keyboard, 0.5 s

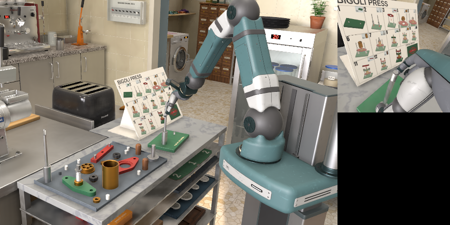R 17 499 1443, -45 89 2, 4 0 100, 43, tips 16 7 120, 15 88 123, 7 43 74. Base. Camera 670, 2 33 94, 100 -6 0

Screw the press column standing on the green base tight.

> a2 f58 w1 q1 x20 thumb 0 11 -7 index 1 -10 -7
